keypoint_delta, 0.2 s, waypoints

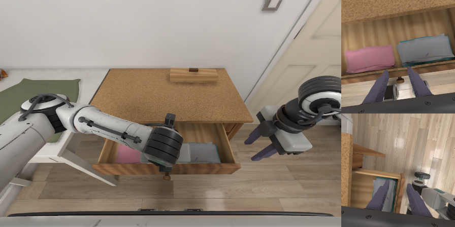R 295 417 178, 0 100 0, 0 0 -100, 50. L -15 464 165, -1 97 26, 100 1 0, 54. Base. Head 0 50. Camera 1300, 0 77 64, 100 0 0

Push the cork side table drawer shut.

R500500500 L500500500 B458500500 E501500
